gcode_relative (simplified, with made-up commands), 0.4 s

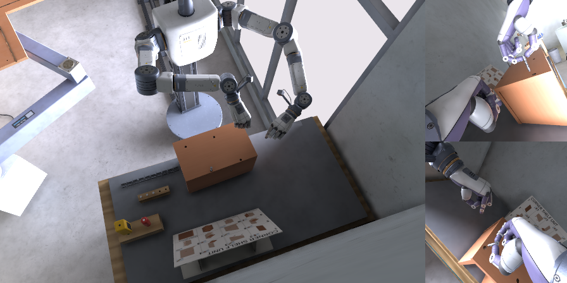R 623 -8 265, 0 0 -100, 99 11 0, 0, tips 17 35 106, 19 56 108, 7 44 70, -10 41 61, -21 40 56. L 719 80 221, 12 -55 -83, -33 77 -55, 0, tips 21 -44 80, 18 -48 125, 6 -44 74, -10 -40 66, -22 -38 59. Base. Camera 1126 -419 1412, -38 20 -90, 46 89 0

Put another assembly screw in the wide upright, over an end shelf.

T1 G91 G1 X-1.3 Y1.1 Z-4.0 A0.7 B3.4 C0.0 S0.2
